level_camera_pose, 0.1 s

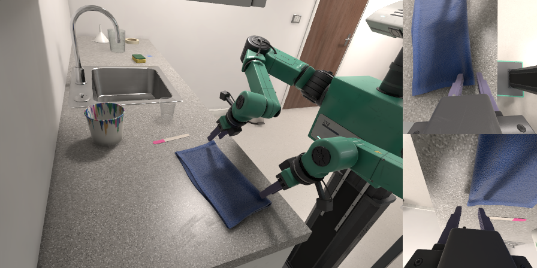R 110 461 707, -26 84 48, -87 1 -49, 35. L 245 462 459, -21 90 38, 87 0 49, 28. Camera 507, 7 54 84, 99 -12 0
R527615427474584548413501451035 L561615365479590538587500549028

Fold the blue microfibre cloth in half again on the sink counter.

R525609425475587542421507440045 L561610365475591534579499562045
